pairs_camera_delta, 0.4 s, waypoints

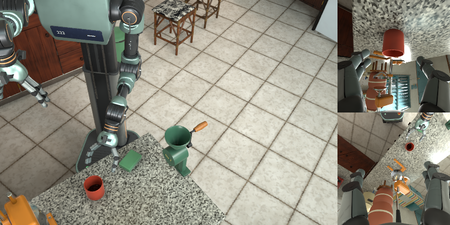R -459 -46 993, -4 67 75, 99 12 -5, 126, tips 0 -75 146, 12 74 147, -12 74 147. L -292 223 1362, -28 96 5, 94 28 -20, 103, tips 0 61 146, 12 -60 147, -12 -60 147. Camera 2170, 4 -67 -74

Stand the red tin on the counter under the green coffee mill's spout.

R: position x=+0 y=+1 z=-1 | L: position x=-18 y=+63 z=+3 grip=-11 thumb thumb_x=+0 thumb_y=-9 thumb_z=+1 index index_x=+0 index_y=+7 index_z=+1 middle middle_x=+0 middle_y=+7 middle_z=+1
